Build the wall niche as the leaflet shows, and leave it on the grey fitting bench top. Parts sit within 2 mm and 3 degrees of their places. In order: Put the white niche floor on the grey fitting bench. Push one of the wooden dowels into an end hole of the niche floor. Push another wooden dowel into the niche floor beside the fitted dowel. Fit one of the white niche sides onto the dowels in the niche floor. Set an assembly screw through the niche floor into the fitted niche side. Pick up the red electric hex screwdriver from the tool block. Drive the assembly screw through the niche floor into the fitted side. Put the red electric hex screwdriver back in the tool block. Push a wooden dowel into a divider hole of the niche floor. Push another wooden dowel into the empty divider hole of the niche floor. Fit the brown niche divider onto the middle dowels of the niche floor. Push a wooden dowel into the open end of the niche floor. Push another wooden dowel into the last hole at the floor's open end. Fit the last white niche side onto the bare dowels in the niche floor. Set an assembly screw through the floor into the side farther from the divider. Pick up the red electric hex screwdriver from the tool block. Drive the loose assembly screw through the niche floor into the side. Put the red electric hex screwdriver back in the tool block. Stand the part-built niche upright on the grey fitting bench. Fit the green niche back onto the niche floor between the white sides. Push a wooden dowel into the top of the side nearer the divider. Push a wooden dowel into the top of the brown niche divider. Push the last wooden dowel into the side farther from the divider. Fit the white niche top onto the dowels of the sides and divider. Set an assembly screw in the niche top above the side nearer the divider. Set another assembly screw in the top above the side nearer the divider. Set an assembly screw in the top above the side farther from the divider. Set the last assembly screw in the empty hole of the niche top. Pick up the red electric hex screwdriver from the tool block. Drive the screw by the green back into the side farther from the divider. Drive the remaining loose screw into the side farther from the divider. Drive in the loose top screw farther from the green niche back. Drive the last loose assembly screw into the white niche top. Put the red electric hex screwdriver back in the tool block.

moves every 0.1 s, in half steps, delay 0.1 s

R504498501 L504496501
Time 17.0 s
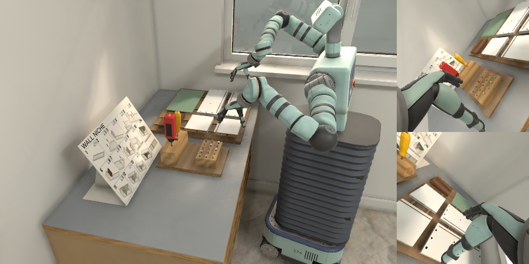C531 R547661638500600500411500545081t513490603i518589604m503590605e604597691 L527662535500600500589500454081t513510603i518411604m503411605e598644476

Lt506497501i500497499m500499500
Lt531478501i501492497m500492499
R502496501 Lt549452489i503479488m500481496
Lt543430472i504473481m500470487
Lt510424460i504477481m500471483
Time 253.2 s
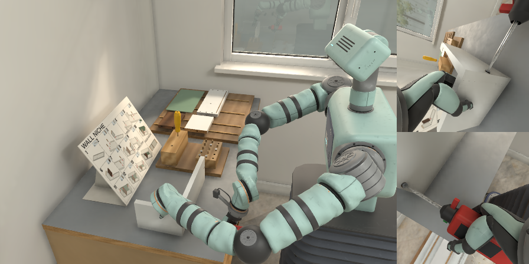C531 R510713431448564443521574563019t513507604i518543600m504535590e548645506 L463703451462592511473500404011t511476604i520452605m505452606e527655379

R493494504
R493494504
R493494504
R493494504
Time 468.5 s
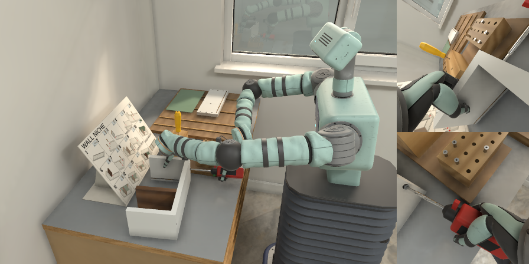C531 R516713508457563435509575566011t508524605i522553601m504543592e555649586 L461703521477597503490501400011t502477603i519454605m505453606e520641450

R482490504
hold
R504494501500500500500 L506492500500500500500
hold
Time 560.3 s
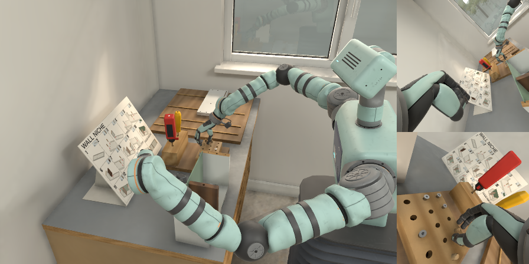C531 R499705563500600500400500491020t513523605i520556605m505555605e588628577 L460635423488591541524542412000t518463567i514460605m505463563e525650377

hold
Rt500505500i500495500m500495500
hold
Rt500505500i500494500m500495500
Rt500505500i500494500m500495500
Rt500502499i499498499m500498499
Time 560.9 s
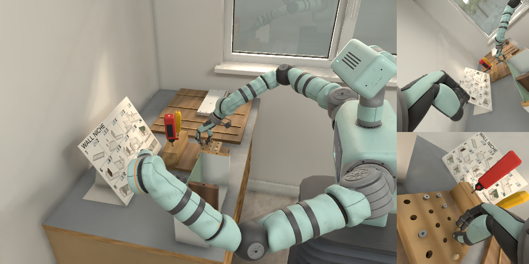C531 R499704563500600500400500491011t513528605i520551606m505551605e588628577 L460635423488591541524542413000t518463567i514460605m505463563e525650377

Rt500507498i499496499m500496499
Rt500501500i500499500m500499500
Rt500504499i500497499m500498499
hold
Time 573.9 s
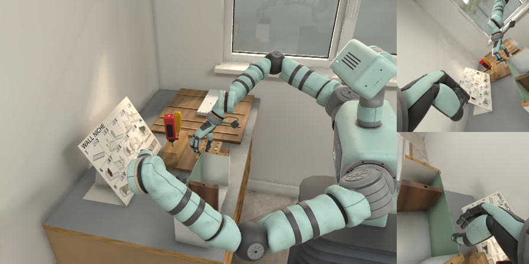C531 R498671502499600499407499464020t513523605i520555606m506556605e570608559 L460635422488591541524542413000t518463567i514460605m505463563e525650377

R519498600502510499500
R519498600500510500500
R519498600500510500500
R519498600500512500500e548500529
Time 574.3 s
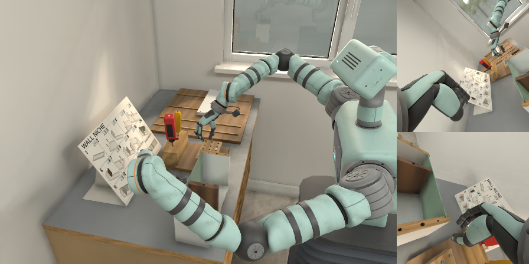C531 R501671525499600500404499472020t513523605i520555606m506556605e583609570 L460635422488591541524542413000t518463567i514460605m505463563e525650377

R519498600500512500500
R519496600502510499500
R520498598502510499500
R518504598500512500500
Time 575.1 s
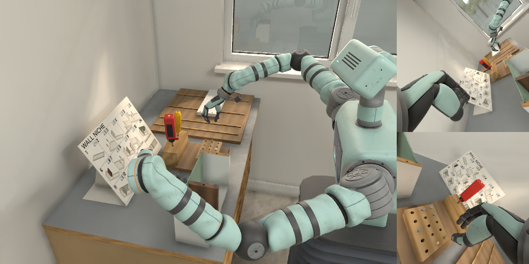C531 R508678566500600499401500488020t513523605i520555606m506556605e602614581 L460635423488591541524542413000t518463567i514460605m505463563e525650377

R502582507
R501564498
R502544499500502500500
R503524497
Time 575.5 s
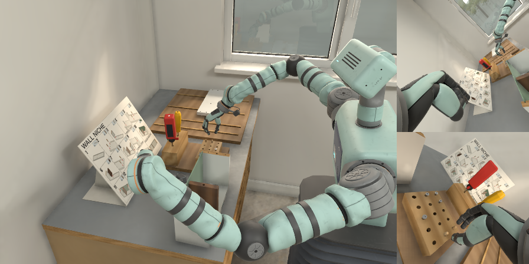C531 R508695569500600500401500490020t513523605i520555606m506556605e599620581 L460635423488591541524542413000t518463567i514460605m505463563e525650377

R503508497
hold
R502496499
hold
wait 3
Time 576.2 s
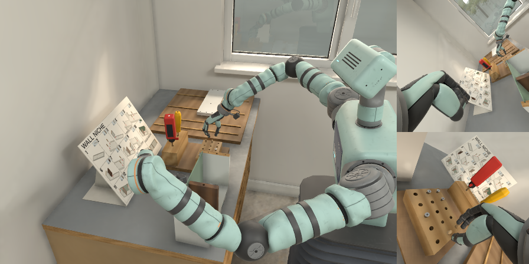C531 R509697568500600500400500490020t513523605i520555606m506556605e598621581 L460635423488591541524542412000t518463567i514460605m505463563e525650377

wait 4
R501498496
hold
hold
hold
R502506499
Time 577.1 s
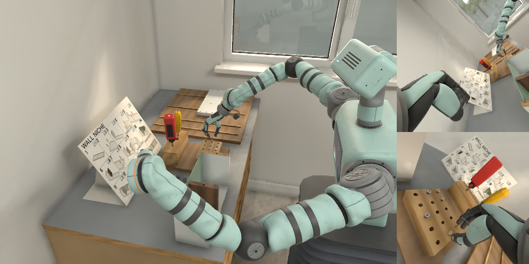C531 R508697568500600500400500490020t513523605i520555606m506556605e597621581 L460635423488591541524542412000t518463567i514460605m505463563e525650377

R502516499
R502520499
R504520499
R504518499
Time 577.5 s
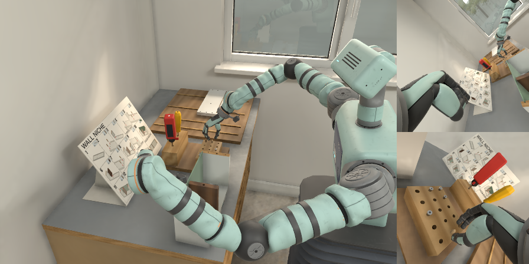C531 R508701568500600500400500490020t513523605i520555606m506556605e597623581 L460635423488591541524542412000t518463567i514460605m505463563e525650377

R502514499
hold
R503502497
hold
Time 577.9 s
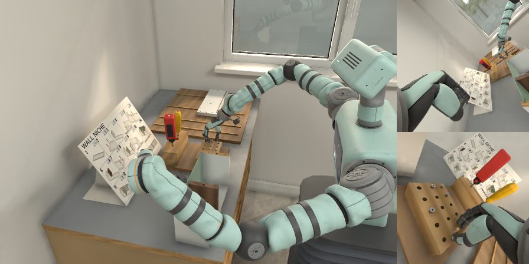C531 R509704568500600500400500490019t513523605i520555606m506555605e596624580 L460635423488591541524542413000t518463567i514460605m505463563e525650377

hold
Rt500504500i500496500m500498501
Rt500507500i500494500m500496501
Ri500494500m500496501
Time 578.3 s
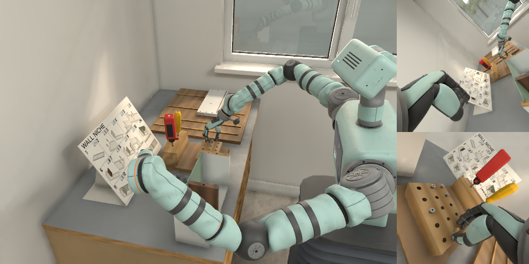C531 R509704568499600500400499490016t513525605i520554606m505553605e596625580 L460635423488591541524542413000t518463567i514460605m505463563e525650377

Rt500506500i500495500m500495500
Rt500505498i499497499m500498499
Rt500509497i499495498m500495498
Rt500501500i500499500m500499500
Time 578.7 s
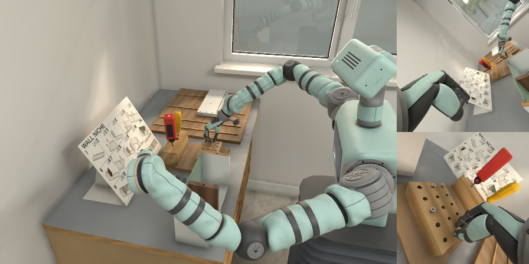C531 R509704568500600500400500490003t513532604i520548605m505548605e596625580 L460635423488591541524542412000t518463567i514460605m505463563e525650377

Rt500499500m500501500
Rt501503499i499498500m500500499
Rt501506498i499497499m500498499
hold
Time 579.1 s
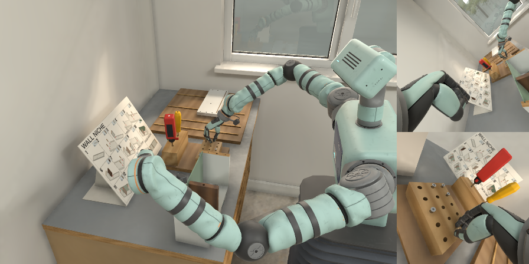C531 R509704568500600500400500490002t513533604i520547606m505548604e596625580 L460635423488591541524542413000t518463567i514460605m505463563e525650377

hold
R502478499t500506498i499496498m500497499
R502458499
R502442499t500505498
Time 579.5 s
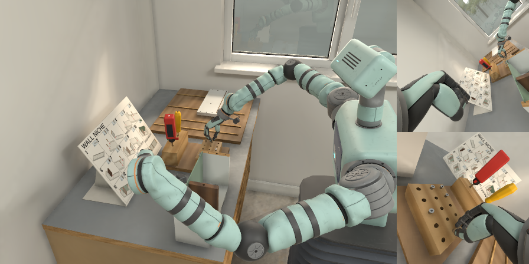C531 R509701568500600500400500490000t513534604i520547605m506547604e596624581 L460635423488591541524542412000t518463567i514460605m505463563e525650377

R502426499t501504499i500498500m500498500
R501410498500498500500t501503499m500499500
R503400497500496500500
R502396486500494500500t500503499e510460494
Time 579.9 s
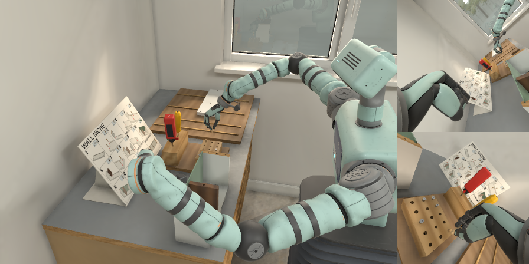C531 R509684568500600500401500489001t513534604i520547606m506547605e600618581 L460635423488591541524542413000t518463567i514460605m505463563e525650377

R498404468500492500500t500502499i499498499
R495432439500490500500
R492460411500490500500t500502500i500499500
R489480400500490500500
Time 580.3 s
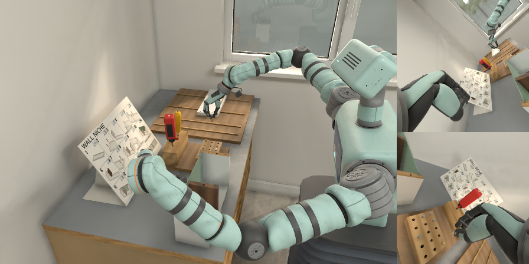C531 R508667558500600500401500483001t513533604i520547605m506546605e602610580 L460635423488591541524542412000t518463567i514460605m505463563e525650377

R488492396500490500500t500504499i500498499
R491498394500490500500
R491498394498490499500t500503499e449488472
R490496396498490499500
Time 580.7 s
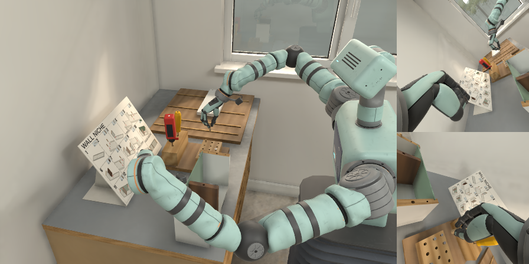C531 R505666535500600500403500476001t513533604i520547605m506547605e593608576 L460635423488591541524542412000t518463567i514460605m505463563e525650377

R490496396500490500500t500501500i500499500
R491498394499490502500
R493498395499490502500
R492496397500490500500
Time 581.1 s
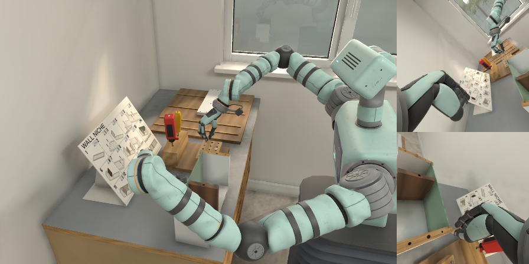C531 R502666511500600500405500468001t513533604i521547605m506546605e581606568 L460635423488591541524542412000t518463567i514460605m505463563e525650377

R490496396498490499500t500501500e442496444
R490496396498490501500e445492436
R492498397499490502500e449496435
R492498397500490500500m499500500
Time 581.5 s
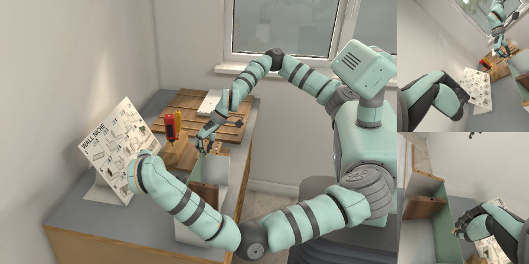C531 R500666488500600500408500461002t512532605i521547605m506546605e569604555 L460635422488591541524542413000t518463567i514460605m505463563e525650377

R492498399500490500500
R493502409498490501500
R495510426498492501500
R498518460499494502500m501500500
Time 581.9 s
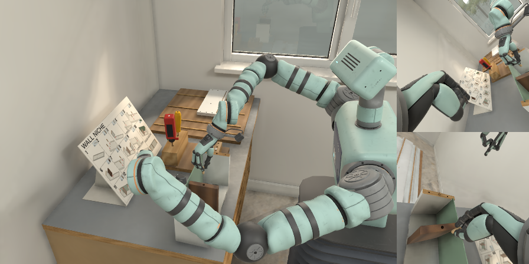C531 R498667466500600500411500454002t512532605i521547605m505547605e559604540 L460635422488591541524542413000t518463567i514460605m505463563e524650377

R501524490499494502500
R504516501
Rt501501499
hold
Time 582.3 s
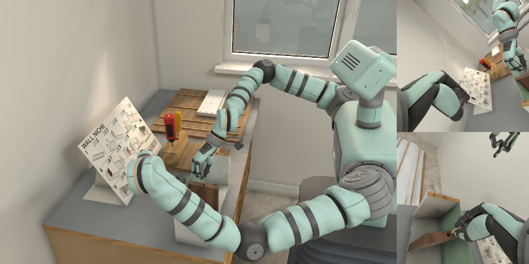C531 R497671463500600500413500452002t512532605i521547605m506547605e556608536 L460635422488591541524542413000t518463567i514460605m505463563e524650377

hold
hold
Rt500502500
Rt500503500i499499500m500499500
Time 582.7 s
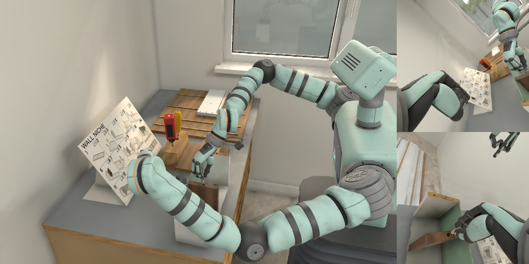C531 R497671463500600500413500452002t513532604i521547605m506547605e556608536 L460635422488591541524542413000t518463567i514460605m505463563e524650377

hold
hold
Rt500502499
Rt500501499
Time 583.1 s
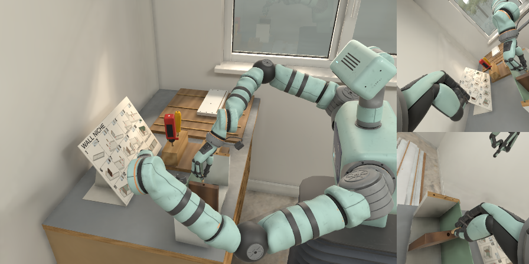C531 R497671463500600500413500452001t513533605i520547606m506547605e556608536 L460635422488591541524542413000t518463567i514460605m505463563e524650377

hold
hold
hold
R503498503
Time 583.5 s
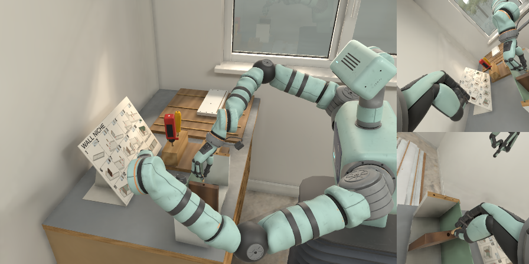C531 R497671463500600500413500452002t513532604i520547606m506547605e556608536 L460635422488591541524542413000t518463567i514460605m505463563e524650377

R503498505t500501500
hold
hold
hold
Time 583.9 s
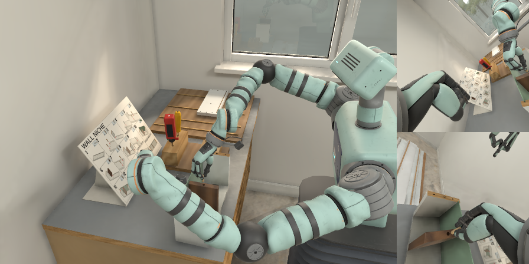C531 R497671463500600500413500452002t513532604i520547606m506546605e556608536 L460635422488591541524542413000t518463567i514460605m505463563e524650377

R506500502498500499500
R505504503496500499500
R505506503494500498500
R505506503494500498500
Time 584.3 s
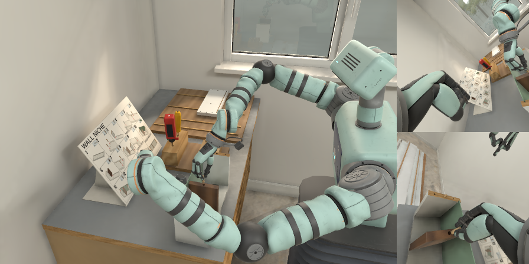C531 R498672464500600498413499452002t513532605i520547606m506546605e556609537 L460635422488591541524542413000t518463567i514460605m505463563e524650377

R505506503
R503504503498500499500
R501504502
R500502500
